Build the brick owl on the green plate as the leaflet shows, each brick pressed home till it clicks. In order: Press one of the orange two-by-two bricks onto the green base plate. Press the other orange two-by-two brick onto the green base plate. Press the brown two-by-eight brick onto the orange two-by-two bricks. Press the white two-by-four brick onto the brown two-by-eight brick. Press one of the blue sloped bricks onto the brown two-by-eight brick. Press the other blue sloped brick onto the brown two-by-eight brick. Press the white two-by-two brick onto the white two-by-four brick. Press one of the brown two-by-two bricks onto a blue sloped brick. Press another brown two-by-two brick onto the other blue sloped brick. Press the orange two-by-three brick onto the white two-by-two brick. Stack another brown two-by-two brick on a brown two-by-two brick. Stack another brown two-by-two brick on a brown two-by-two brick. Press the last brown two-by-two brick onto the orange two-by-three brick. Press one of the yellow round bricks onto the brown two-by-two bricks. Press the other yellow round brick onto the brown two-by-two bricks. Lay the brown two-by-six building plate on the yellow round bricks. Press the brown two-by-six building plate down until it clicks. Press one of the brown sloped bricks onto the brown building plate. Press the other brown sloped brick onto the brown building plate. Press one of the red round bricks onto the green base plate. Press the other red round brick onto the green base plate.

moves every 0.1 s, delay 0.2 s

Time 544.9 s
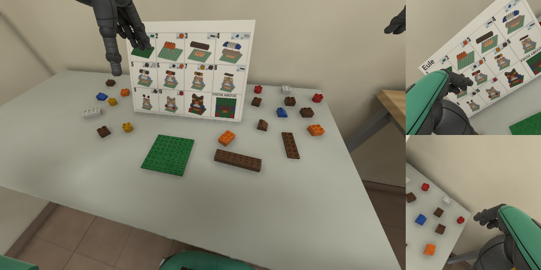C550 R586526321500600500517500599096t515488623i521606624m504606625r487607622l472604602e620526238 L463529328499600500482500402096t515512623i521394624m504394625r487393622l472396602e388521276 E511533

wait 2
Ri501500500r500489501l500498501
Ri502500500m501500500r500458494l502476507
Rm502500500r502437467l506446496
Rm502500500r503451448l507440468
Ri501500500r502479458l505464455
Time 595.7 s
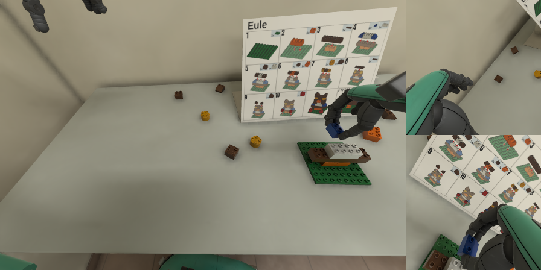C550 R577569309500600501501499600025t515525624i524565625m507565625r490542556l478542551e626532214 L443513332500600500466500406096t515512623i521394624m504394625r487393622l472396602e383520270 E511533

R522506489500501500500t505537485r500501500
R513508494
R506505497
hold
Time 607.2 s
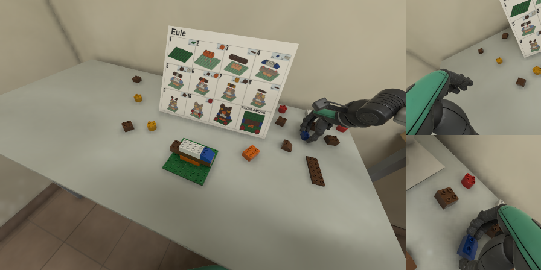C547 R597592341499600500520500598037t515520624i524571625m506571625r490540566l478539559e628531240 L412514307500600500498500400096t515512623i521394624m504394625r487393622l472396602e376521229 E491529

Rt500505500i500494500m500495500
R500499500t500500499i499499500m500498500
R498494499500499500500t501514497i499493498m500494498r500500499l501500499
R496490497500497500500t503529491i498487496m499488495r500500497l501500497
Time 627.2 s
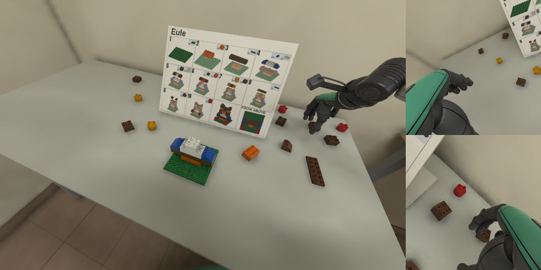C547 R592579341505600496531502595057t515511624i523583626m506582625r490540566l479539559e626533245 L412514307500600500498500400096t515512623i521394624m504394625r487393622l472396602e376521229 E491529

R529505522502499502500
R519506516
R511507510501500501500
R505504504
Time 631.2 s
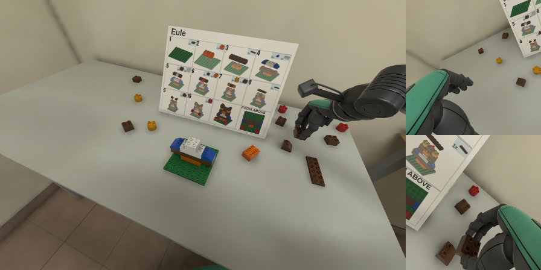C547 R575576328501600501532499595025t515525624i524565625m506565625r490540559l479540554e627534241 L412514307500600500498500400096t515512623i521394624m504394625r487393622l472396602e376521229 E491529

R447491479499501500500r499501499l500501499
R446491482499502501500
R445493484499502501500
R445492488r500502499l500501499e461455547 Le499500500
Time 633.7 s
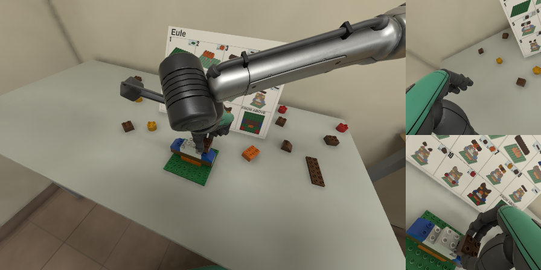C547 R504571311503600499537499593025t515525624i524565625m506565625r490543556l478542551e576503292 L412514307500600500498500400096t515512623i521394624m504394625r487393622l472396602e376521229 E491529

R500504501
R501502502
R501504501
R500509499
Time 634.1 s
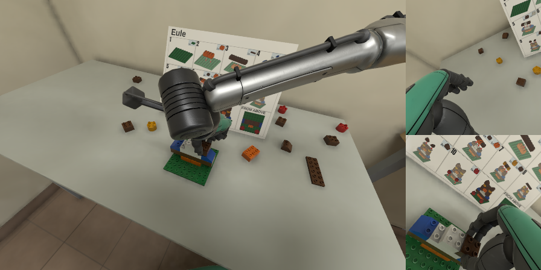C547 R503575311503600499537499593025t515525624i523565625m506565625r490543556l478542551e575505293 L412514307500600500498500400096t515512623i521394624m504394625r487393622l472396602e376522230 E491529

R500511498
hold
hold
R500504499t503528491i498486496m500487495
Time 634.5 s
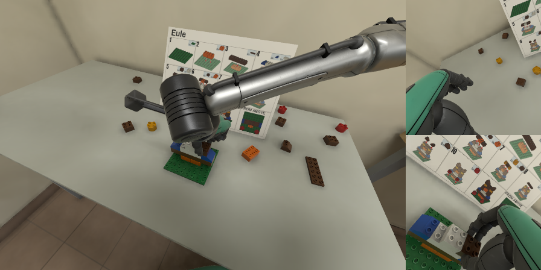C547 R503576312503600500537499593025t515525624i523565625m506565624r490543556l478542551e574506294 L412514307500600500498500400096t515512623i521394624m504394625r487393622l472396602e376522230 E491529

R500501499t501510498i499495499m500495499
R500500499t500499500i500501500m499500500
R500499499t500499500m500501500
R501493498t500499500i500501500m500501500
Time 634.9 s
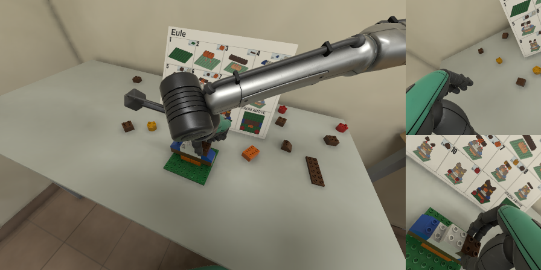C547 R503576311503600500537499593027t515524624i523566625m506566625r490543556l478542551e575506293 L412514307500600500498500400096t515512623i521394624m504394625r487393622l472396602e376522230 E491529

R503484498500498500500t500499500i500502500m500502500
R510476500500494500500t500495500i500506500m500505500r500499501l500499501e520491489
R520474503501490500500t500490500i500512500m500511500r500499502l501498504e534493483
R532480510500486500500t500489500i500513500m500513500r500498506l500499503e548502477
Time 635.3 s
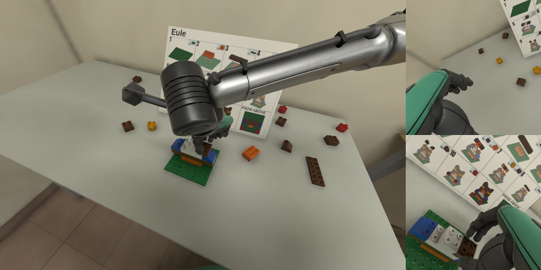C547 R504572311503600499535499594031t515522624i523568625m506568625r490543556l478542551e576504292 L412514307500600500498500400096t515512623i521394624m504394625r487393622l472396602e376521230 E491529

R542487516500484501500t500493500r500499504l501498505e560512469
R548495520500483501500m501505500r500497504l500500503
R549500521500482500500r500498504l500500503
R550503520500482500500l500500502
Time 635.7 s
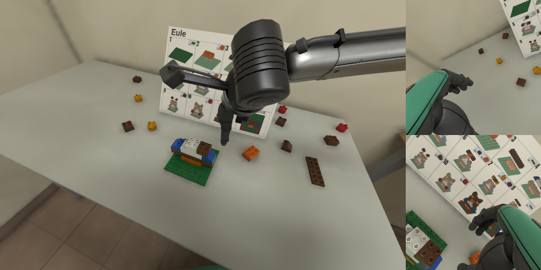C547 R516564315503600500518499598055t515511624i523581625m506581625r490541561l478540555e596505283 L412514307500600500498500400096t515512623i521394624m504394625r487393622l472396602e376521230 E491529

R551505517500483500500
R552505513501483500500r500501501l501500501
R553505508501482500500r500501501l501500501
R554506505500482499500r500501501
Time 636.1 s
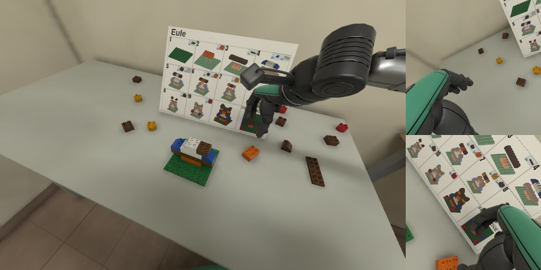C547 R537565323501600500492500600057t515510624i523582625m507583625r490539564l478540558e618520264 L412514307500600500498500400096t515512623i521394624m504394625r487393622l472396602e376522229 E491529

R554507505500482499500l500499501
R552509509500483500500e506523466
R551509515500483500500e503516480
R547510523500483500500
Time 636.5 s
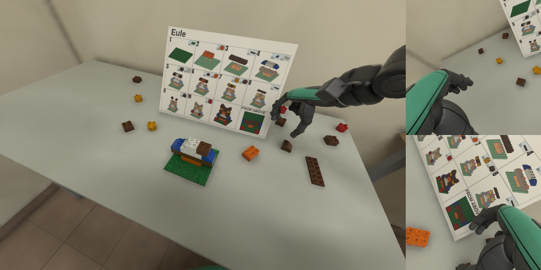C547 R563569327501600501463500593057t515510624i523582625m507583625r490540566l479539559e627533243 L412514307500600500498500400096t515512623i521394624m504394625r487393622l472396602e376522230 E491529

R543511529500483499500
R537513535500483499500
R530514539500483499500
R514516541500483499500
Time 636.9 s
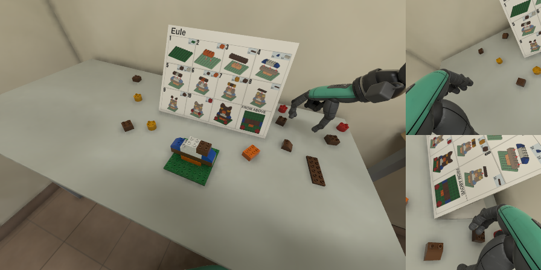C547 R580572336500600500444500583057t515510624i523582625m507583625r490540566l478539560e627535240 L412513307500600500498500400096t515512623i521394624m504394625r487393622l472396602e376521230 E491529

R499516540501484500500e484480545
R487515532501487500500e483483538
R483512523501491499500
R484510514500494499500
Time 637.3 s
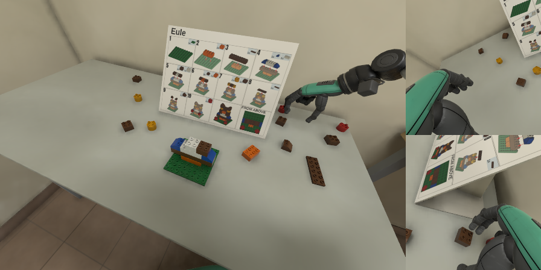C547 R586580354499600500424500565057t515510624i523582625m507583625r490540566l478539560e622528257 L412514307500600500498500400096t515512623i521394624m504394625r487393622l472396602e376521230 E491529

R488507509500496500500
R494504504
hold
hold
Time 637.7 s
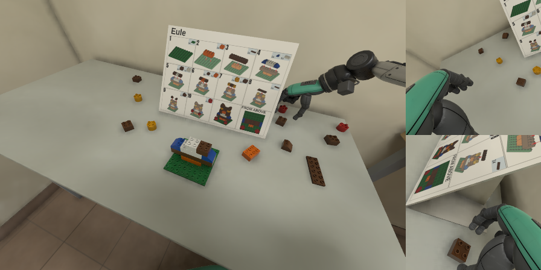C547 R580583360500600499419500558057t515510624i523582625m507583625r490540566l478539560e617525267 L412514307500600500498500400096t515512623i521394624m504394625r487393622l472396602e376521230 E491529

hold
hold
R500499500
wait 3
R501505499t500505500i500495500m500495500
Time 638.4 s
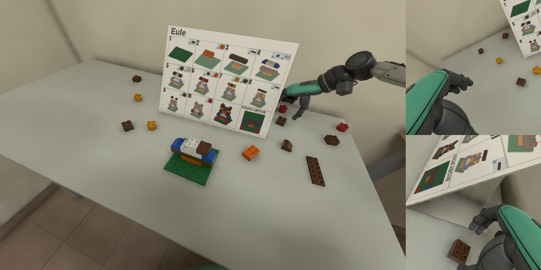C547 R580584360500600500419500558057t515510624i523582625m507583625r490540566l478539560e617525267 L412514307500600500498500400096t515512623i521394624m504394625r487393622l472396602e376521230 E491529

R502512498
R502515498t500505500i500495500m500495500
R501513499501501500500t500504500i500496500m500495500
R501509500t500504500i500496500m500495500
R500507499t500504500i500496500m500495500
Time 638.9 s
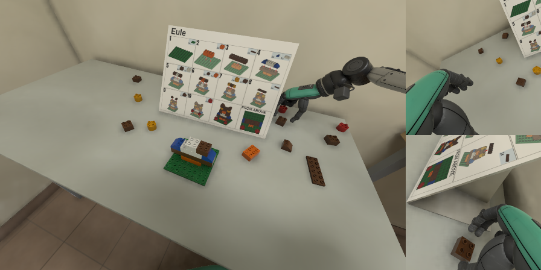C547 R580588360500600500419500558048t515515624i523578625m507578625r490540566l478539560e617526267 L412514307500600500498500400096t515512623i521394624m504394625r487393622l472396602e376521230 E491529

R500504500t500504500i500496500m500495500
R500502500t500504500i501496500m500495500
Rt500504500i501496500m500495500
Rt500504500i500496500m500495500
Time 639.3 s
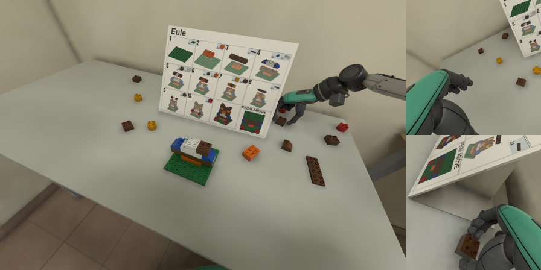C547 R580591360500600501419500559039t515519624i523573625m507572625r490540566l478539560e617527267 L412514307500600500498500400096t515512623i521394624m504394625r487393622l472396602e376521230 E491529

Rt500505500i500496500m500495500
Rt499500500i500496500m499500500
R501494499500498500500i500498500
R502488497500496500500t501515496i499495499m500492497r500500499l500500499
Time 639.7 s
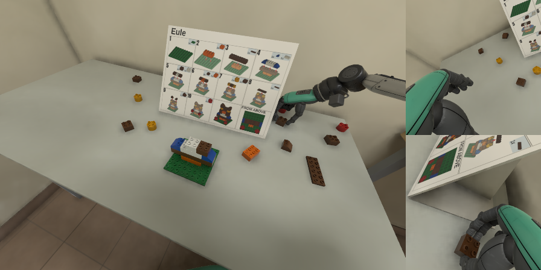C547 R580591360500600501419500559030t515523625i524568625m507567626r490540566l478539560e617527267 L412514307500600500498500400096t515512623i521394624m504394625r487393622l472396602e376521230 E491529

R504483494500493500500t503531490i498489496m500485494r500500497l501500497
R506481490500490500500t505539484i497483494m499481491
R509478484500487500500t505537485r500500497l501501497
R510474477499484500500r500500497
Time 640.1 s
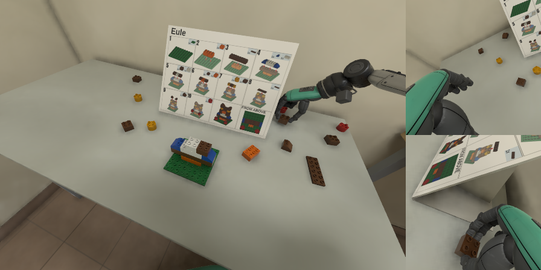C547 R581587358500600501416500554026t515525624i524566625m507566625r490540564l479539558e617527266 L412514307500600500498500400096t515512623i521394624m504394625r487393622l472396602e376521230 E491529

R505471469499482500500t504536485i499482494m500481492l501500498
R496471463500481500500r500500497l500500498
R485475461500480500500
R476479463499480500500r500501497l500500498
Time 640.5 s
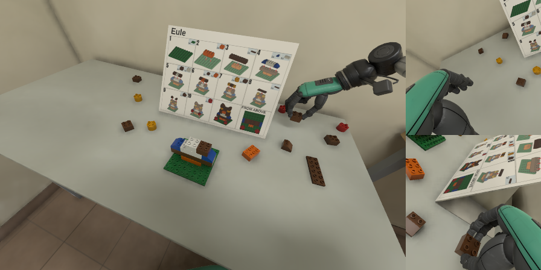C547 R585577349500600501406500534025t516526624i523566625m506566625r490540561l479540555e620527261 L412514307500600500498500400096t515512623i521394624m504394625r487393622l472396602e376521230 E491529

R468482468499480500500e502495497
R463483472499479500500l500501498e499493503
R459484475499479500500e495491509
R456487478499480500500r499501499e491491514
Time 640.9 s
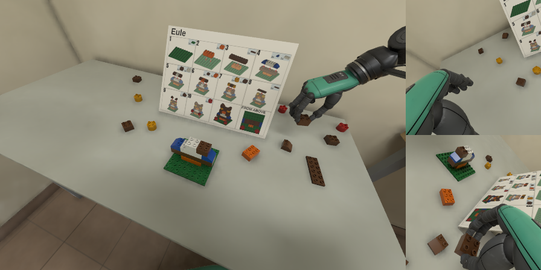C547 R576568334500600501400500506025t516526624i524566625m507566625r490541558l479540553e623527256 L412514307500600500498500400096t515512623i521394624m504394625r487393622l472396602e376522230 E491529

R452486483499481500500e488487519
R450488485499481500500r500501499l500501499e484485525
R447488488500480500500e480484528
R446489490500480501500e475483531
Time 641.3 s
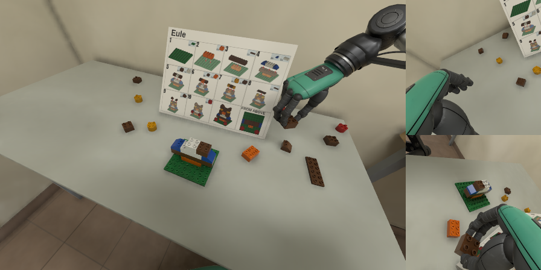C547 R557561325500600501403500476025t516526624i524566625m507566625r490542557l478541552e619523262 L412514307500600500498500400096t515512623i521394624m504394625r487393622l472396602e376522230 E491529

R445491491500480501500e469481533
R444491493500481500500
R443493494500481500500
R444496495500480501500
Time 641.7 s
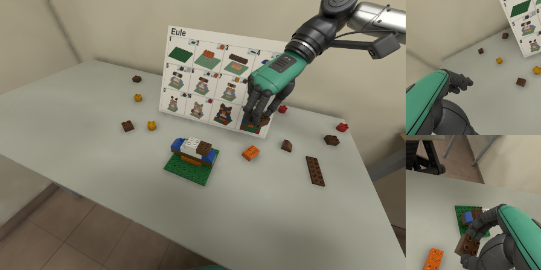C547 R534557320500600500415500448025t516526624i524566625m507566625r490542556l478542551e609515275 L412514307500600500498500400096t515512623i521394624m504394625r487393622l472396602e376521230 E491529

R446500496500480501500e452491529
R448504497500481500500e449493526
R452509497500482500500e450501522
R457516497500482500500e453505518
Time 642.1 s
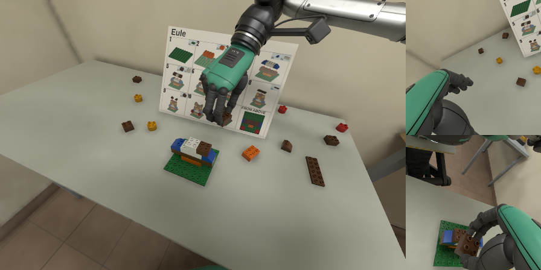C547 R510555318500600500433500425025t516526624i524566625m507566625r490542556l478542551e590510289 L412514307500600500498500400096t515512623i521394624m504394625r487393622l472396602e376521230 E491529

R467520497501484501500
R477522498501488501500
R486520499500492500500
R493516499500495500500
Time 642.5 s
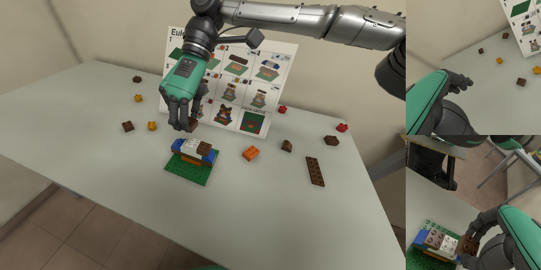C547 R492561316500600500455500411025t516526624i524566625m507566625r490542556l478542551e570512297 L412514307500600500498500400096t515512623i521394624m504394625r487393622l472396602e376521230 E491529

R498509500
hold
R500499499
hold
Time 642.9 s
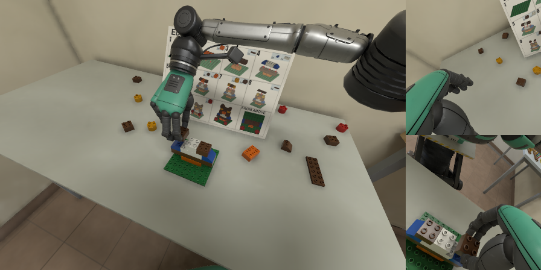C547 R488568316500600500463500407025t516526624i524566625m507566625r490542556l478542551e564515299 L412514307500600500498500400096t515512623i521394624m504394625r487393622l472396602e376522230 E491529

hold
hold
R501501500498498500500
R501503500497497500500
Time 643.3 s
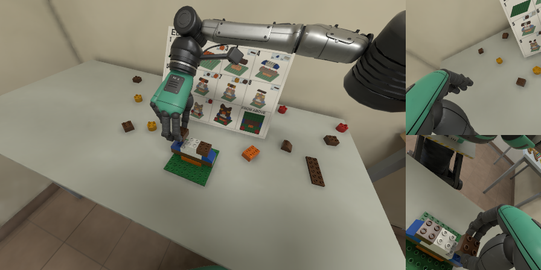C547 R488568316500600500463500407025t516526624i524566625m507566625r490542556l478542551e564515299 L412514307500600500498500400096t515512623i521394624m504394625r487393622l472396602e376522230 E491529

R501507500
R501510501
R502511500
R503510499e502500500
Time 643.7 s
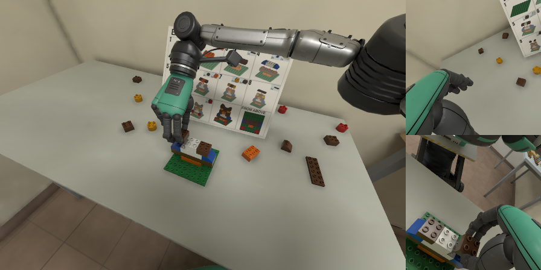C547 R488570316500600497465497406025t516526624i524566625m507566625r490542556l478542551e563517299 L412514307500600500498500400096t515512623i521394624m504394625r487393622l472396602e376522230 E491529

R502508499e502501500
R501505500e501501500
R500503499
R499502497
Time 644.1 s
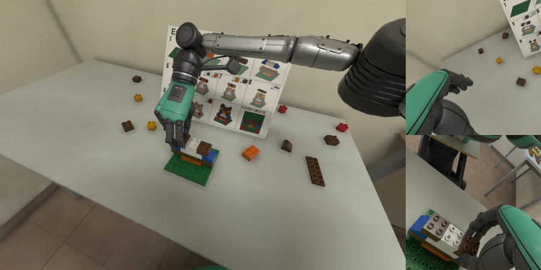C547 R489574316500600497465497406025t516526624i524566625m507566625r490542556l478542551e564518299 L412514307500600500498500400096t515512623i521394624m504394625r487393622l472396602e376521230 E491529

R499506498
R500510500
R501510501
hold
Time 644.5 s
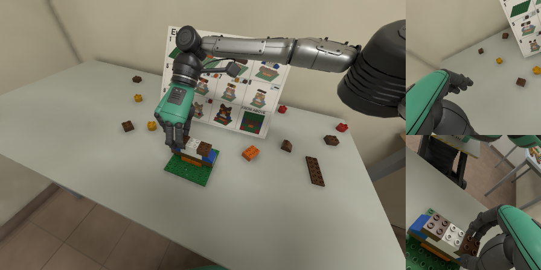C547 R489575316500600497465497406025t516526624i524566625m507566625r490542556l478542551e564518299 L412514307500600500498500400096t515512623i521394624m504394625r487393622l472396602e376521230 E491529

hold
R500503501t502519495i498491498m499490497
R500500501t499500500i500499500m500499500
R500499501t500499500i500501500m500501500
R501498501t500499500i500501500m500501500
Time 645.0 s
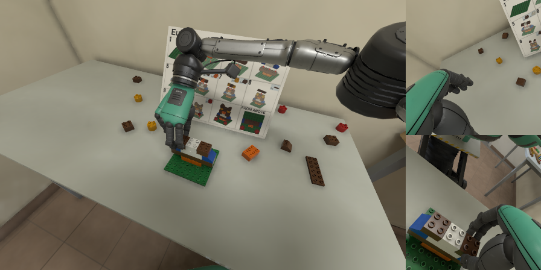C547 R489576316500600497465497406026t516525624i524567625m506566625r490542556l478542551e564519300 L412514307500600500498500400096t515512623i521394624m504394625r487393622l472396602e376522230 E491529

R501492500t500499500i500502500m500502500
R504484500500501500500t500498500i500502500m500502500
R514478500500504500500t500493500i500508500m500508500r500500503l500499503e515488495
R526477501500507500500t500489500i500513500m500513500r500499504e528486491
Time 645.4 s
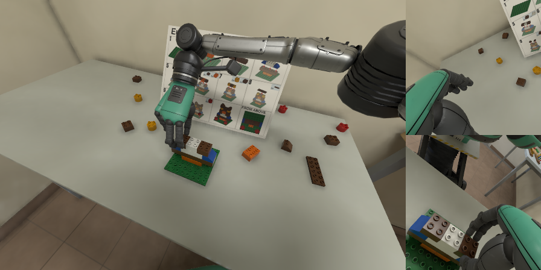C547 R489573316500600497465497406031t515523624i524569625m507568626r490542556l478542551e564519299 L412514307500600500498500400096t515512623i521394624m504394625r487393622l472396602e376521230 E491529

R539478502500511500500t500486500i500517500m500516500r500498507l501498506e540488487
R547482503501514500500t500486500i500515500m500515500
R552490503501515500500i500508500r500500504l500500503
R553498503500515500500r500500502l500500502e549503476
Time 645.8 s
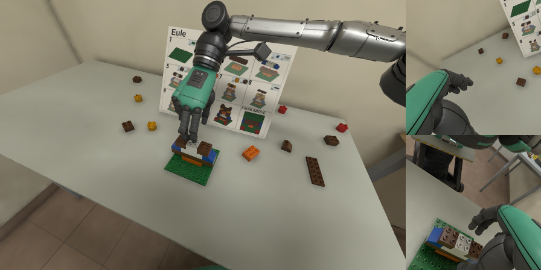C547 R502564317499600498453498412060t515510624i524585626m507584626r490540562l478540556e576514296 L412514307500600500498500400096t515512623i521394624m504394625r487393622l472396602e376522230 E491529

R551510503500515500500r500500502l500500502e544507475
R547521503500514499500e538512476
R542529503500512499500e531516479
R536532502500510499500e525515481
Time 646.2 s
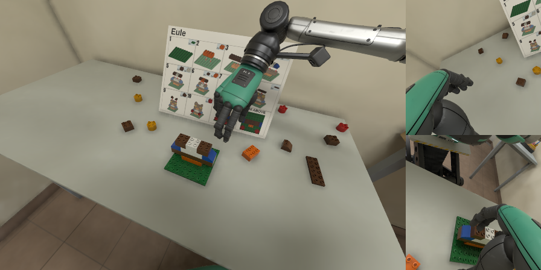C547 R524566318499600499435499424073t515502624i524590626m507591626r490540565l478539559e597515286 L412514307500600500498500400096t515512623i521394624m504394625r487393622l472396602e376521230 E491529

R529530502501508499500e518512485
R522525502501506499500
R514520501500504500500
R508515500
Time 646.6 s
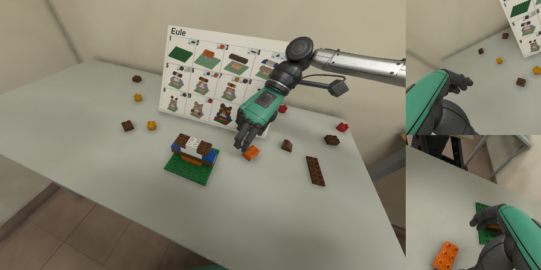C547 R538578319500600500425500434073t515502624i524590626m507591626r490540566l478539559e608521277 L412514307500600500498500400096t515512623i521394624m504394625r487393622l472396602e376521230 E491529

R503508500
R501502500
hold
hold
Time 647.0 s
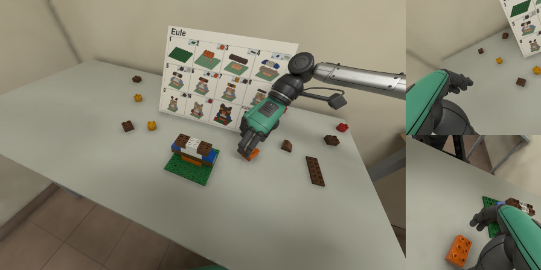C547 R541584320500600500423499436073t515502624i524590626m507591626r490540566l478539559e610524275 L412514307500600500498500400096t515512623i521394624m504394625r487393622l472396602e376521230 E491529

R500506500t500503500i499498500m500498500
R500512499t500505500i499496500m500495500
R501514499501501499500t500505500i500496500
R501512500t500505500i500496500m500495500
R500510500500500500500t500505500i500496500m500495500
